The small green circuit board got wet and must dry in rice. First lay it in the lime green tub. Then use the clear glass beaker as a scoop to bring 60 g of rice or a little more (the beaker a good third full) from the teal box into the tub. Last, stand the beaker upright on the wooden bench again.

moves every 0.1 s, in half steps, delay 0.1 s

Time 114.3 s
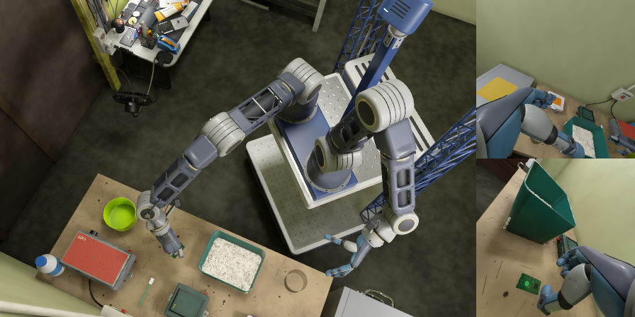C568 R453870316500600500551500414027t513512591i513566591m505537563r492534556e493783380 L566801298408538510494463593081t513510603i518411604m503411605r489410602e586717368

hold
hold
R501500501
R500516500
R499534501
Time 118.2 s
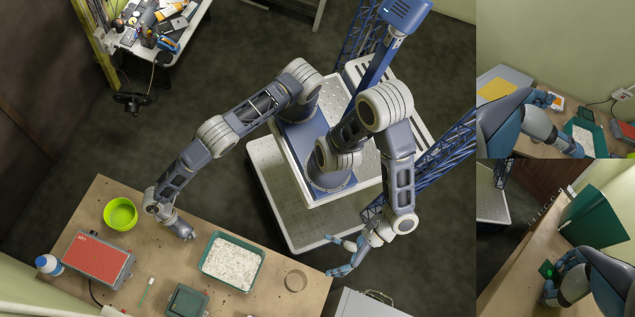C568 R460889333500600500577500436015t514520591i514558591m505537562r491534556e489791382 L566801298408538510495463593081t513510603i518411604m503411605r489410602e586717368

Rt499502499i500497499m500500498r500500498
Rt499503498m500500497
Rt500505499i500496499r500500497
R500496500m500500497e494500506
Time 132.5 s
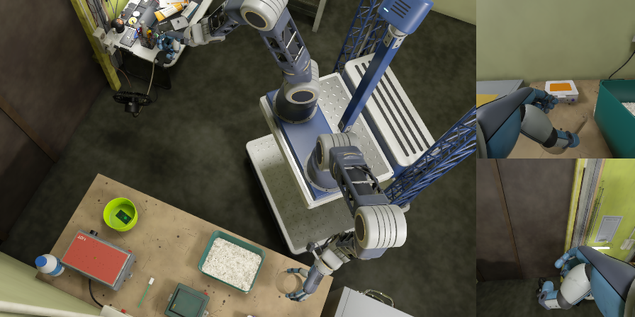C568 R440820475445571456438500578019t514518591i514562592m505537562r492534555e520725445 L548862286427569505507500600062t514497605i517422606m503423605r489423602e585749307

L469462497500508463500t500457490r501508500
L468460505500506463500
L469460512498506465500
L472462520498508465500
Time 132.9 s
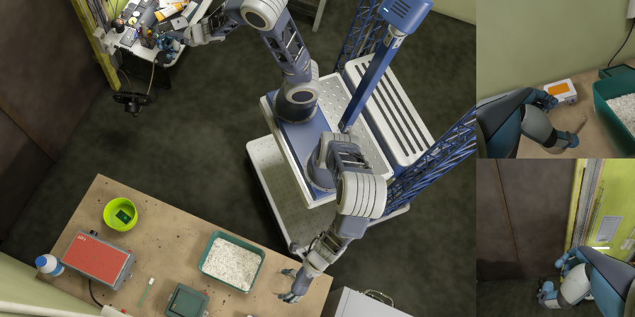C568 R440820475445571456438500578019t514518591i514562592m505537562r492534555e520725445 L541854284452587509513497599062t513497605i517423606m503423605r489423602e571735323

L475466526498508465500e448462584
L476468527500508466500e447472582
L480474523500506469500
L485480521501506473500
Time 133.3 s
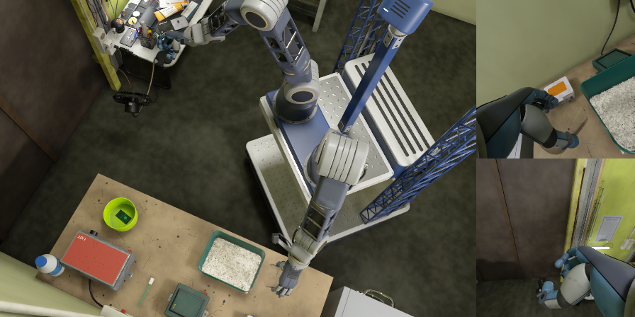C568 R440820475445571456438500578019t514518591i514562592m505537562r492534555e520725445 L535847289477597510518494598062t513497605i517423606m503423605r489423602e560727341

L486484520501506476500
L485486516500506475500
L482490516498506473500
L475492514498506470500
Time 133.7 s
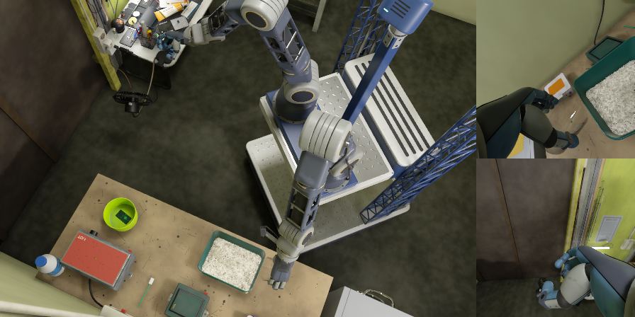C568 R440820475445571456438500578019t514518591i514562592m505537562r492534555e520725445 L533844293497599511520490597062t513497605i517423606m503423605r489423602e551725354

L468494513498508467500
L463498512498508465500
L462498510500508463500e438530540
L462498510500508463500e452526526
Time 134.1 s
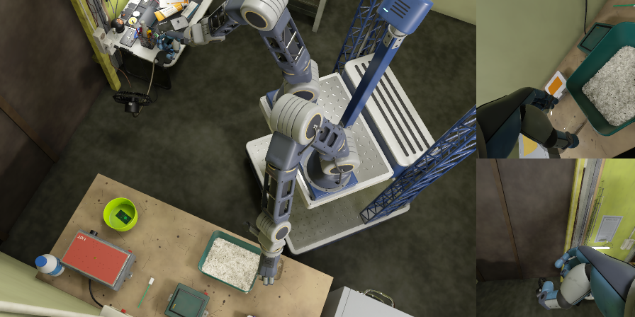C568 R440820475445571456438500578019t514518591i514562592m505537562r492534555e520725445 L527843296521597509523486596062t513497605i517423606m503423605r489423602e535730366

L463498509498508465500e459526516
L463500509498508465500e463526509
L463500509498508465500e465528502
L463498509500508463500e466528497
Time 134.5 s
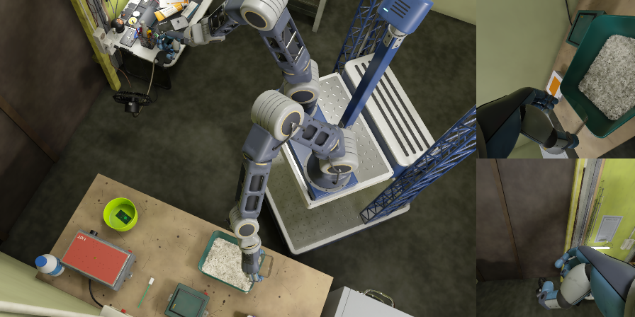C568 R440820475445571456438500578019t514518591i514562592m505537562r492534555e520725445 L520843298545589507524481595062t513497605i517423606m503423605r489423602e526736370

L465500510500506463500e467530493
L466500509500506466500e469530489
L468500510500506469500e469530492
L472500509500506475500
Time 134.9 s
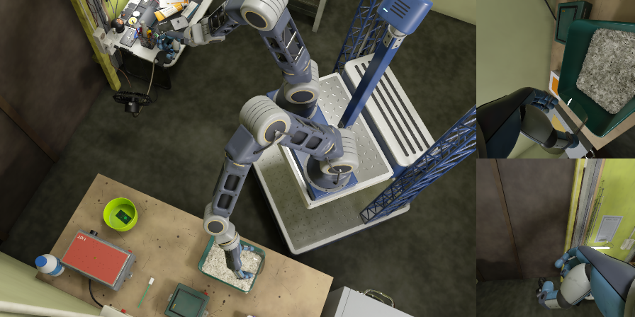C568 R440821475445571456438500578019t514518591i514562592m505537562r492534555e520725445 L512842300570572502523475594062t513497605i517423606m503423605r489423602e519742369

L480500506500504480500
L490498504500504489500
L499498501500502494500
hold
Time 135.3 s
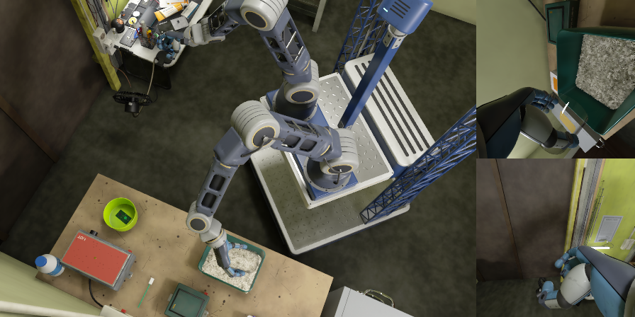C568 R440821475445571456438500578019t514518591i514562592m505537562r492534555e520725445 L508842301580560500522472593062t513497605i517423606m503423605r489423602e514747369

hold
hold
L500522500
L499546499499500499500
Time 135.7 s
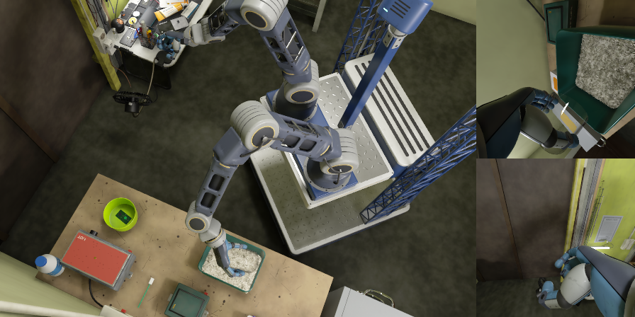C568 R440820475445571456438500578019t514518591i514562592m505537562r492534555e520725445 L507843301580559499522472593062t513497605i517423606m503423605r489423602e514747369

L501564499497500494500
L503574500497498494500e462556482
L501578501497498494500
L499574501
